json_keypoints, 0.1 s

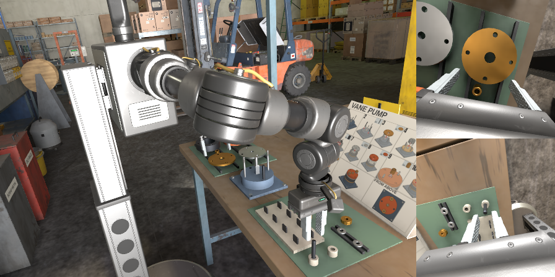R 279 -608 94, 0 0 -100, -99 11 0, 28. L 380 70 41, -2 -25 -97, -99 10 0, 110. Base. Camera -148 -1005 575, 39 85 -37, 89 -45 -11
{"right": {"points": [278.8, -608.3, 214.1, 303.3, -610.5, 94.2, 255.2, -605.4, 94.0]}, "left": {"points": [382.8, 100.0, 157.4, 315.2, 76.8, 41.1, 444.6, 63.5, 41.3]}, "base": [0.0, 0.0, 0.000]}

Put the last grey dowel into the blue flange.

{"right": {"points": [278.1, -609.8, 209.2, 302.6, -612.8, 89.3, 254.5, -607.7, 89.1]}, "left": {"points": [383.2, 100.5, 157.1, 315.6, 77.3, 40.9, 444.9, 63.9, 41.0]}, "base": [0.1, 0.0, 0.000]}
